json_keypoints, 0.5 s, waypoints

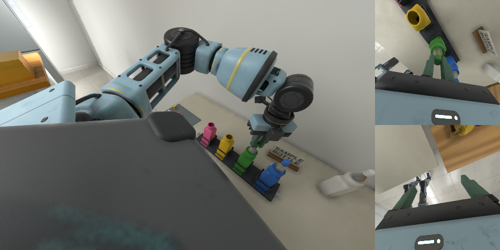R 352 -363 251, 0 -1 -100, 0 -100 1, 110. L 480 159 190, 0 1 -100, 81 -59 0, 17. Base. Head 58 47. Camera 132 68 560, 36 59 -73, 85 -52 0
{"right": {"points": [351.3, -362.4, 371.0, 351.7, -298.1, 250.6, 351.8, -428.1, 251.4]}, "left": {"points": [479.3, 157.7, 310.0, 494.6, 148.1, 190.0, 464.8, 169.6, 190.1]}, "base": [0.0, 0.0, 0.000], "head": [1.020, 0.812]}

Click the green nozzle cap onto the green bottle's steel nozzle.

{"right": {"points": [351.8, -362.3, 371.1, 352.2, -298.0, 250.7, 352.2, -428.0, 251.5]}, "left": {"points": [479.3, 157.7, 294.8, 487.4, 153.1, 174.7, 471.2, 164.9, 174.9]}, "base": [0.1, 0.0, 0.000]}
